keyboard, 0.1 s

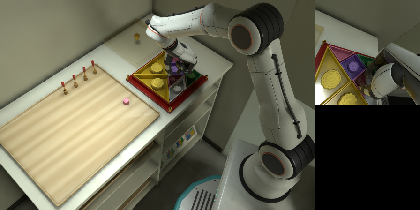R 118 961 873, -13 99 -8, 90 15 41, 12, tips 21 43 177, 22 90 178, 9 62 105, -14 57 94, -31 55 84. Base. Camera 1044, 4 81 58, 100 -4 0

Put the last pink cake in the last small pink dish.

> x1
